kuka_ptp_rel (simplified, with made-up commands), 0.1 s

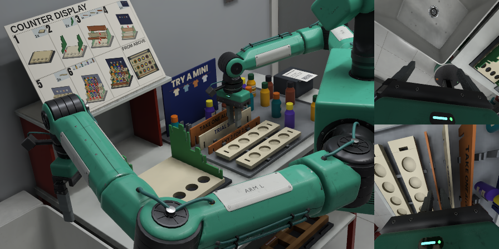R joints 76 77 -84 116 84 -84 -25, 478 -417 68, -1 0 -100, 90 -44 -1, 20. L joints 99 53 -84 92 -84 103 -140, 617 343 260, 0 0 -100, 0 -100 0, 110. Torso joints 634. Base. Camera 36 1181 939, 32 -83 -46, -94 -32 -8

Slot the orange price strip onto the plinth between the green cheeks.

R: PTP_REL {A1 -0.13, A2 0.06, A3 -0.07, A4 -0.01, A5 -0.11, A6 0.19, A7 -0.04}
L: PTP_REL {A1 0.01, A2 0.02, A3 0.01, A4 0.05, A5 0.01, A6 0.01, A7 0.03}
